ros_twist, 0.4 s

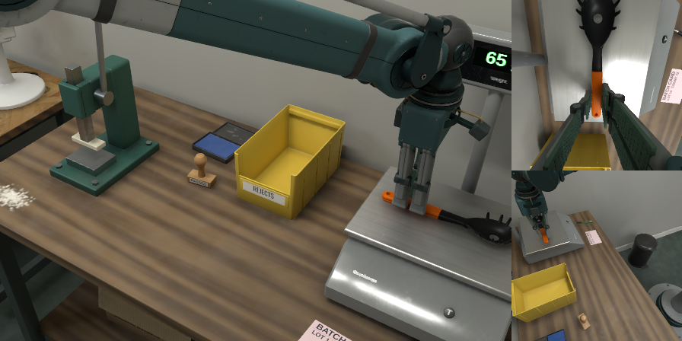R 1073 260 140, 1 -1 -100, -70 -72 0, 22. Camera 605 -470 825, 18 77 -61, 97 -22 0

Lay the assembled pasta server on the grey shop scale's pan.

twist: {linear: {x: 0.000, y: 0.000, z: 0.000}, angular: {x: 0.00, y: 0.00, z: 0.00}}
gripper: {position: 0.043}
